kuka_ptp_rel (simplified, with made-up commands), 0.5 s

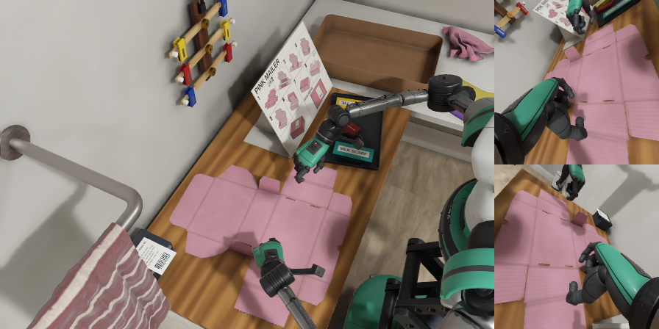R joints 51 58 -58 103 88 -50 -31, 488 -157 85, 4 9 -100, 47 88 10, 28, tips 16 17 107, 16 77 107, 6 43 74, -10 40 66, -21 39 60. L joints 48 58 -55 103 86 -51 -30, 486 163 83, 5 -8 -100, -48 87 -9, 28, tips 16 -17 107, 16 -77 107, 6 -43 74, -10 -40 66, -21 -39 59. Torso joints 295. Base. Camera 323 652 1195, 26 -56 -79, -93 -38 -4

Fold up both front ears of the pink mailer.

R: PTP_REL {A1 -10.73, A2 10.18, A3 -0.59, A4 10.09, A5 3.21, A6 7.77, A7 -8.21}
R: GRIP(28.6)
L: PTP_REL {A1 -10.94, A2 10.22, A3 -0.37, A4 9.86, A5 3.87, A6 7.63, A7 -8.52}
L: GRIP(28.5)
